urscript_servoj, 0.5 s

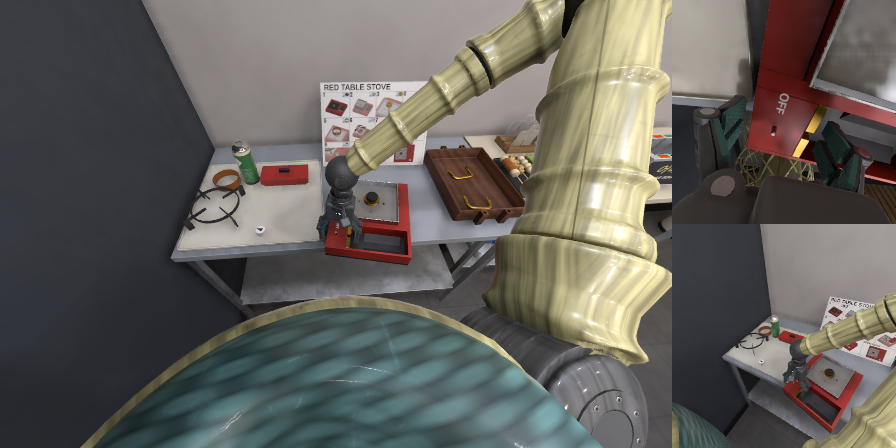R joints 129 36 33 132 -75 -46 97, 514 -157 55, -11 6 -99, -44 -90 0, 97. Torso joints 614. Head -17 53. Camera 121 -23 654, 58 -18 -80, -30 -95 0
servoj([2.2439, 0.6217, 0.5738, 2.2982, -1.3082, -0.7962, 1.6991])
rq_move(34)
set_torso([0.614])
set_head([-0.3029, 0.9196])

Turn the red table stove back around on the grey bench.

servoj([2.2339, 0.6151, 0.5670, 2.2966, -1.3256, -0.7822, 1.7093])
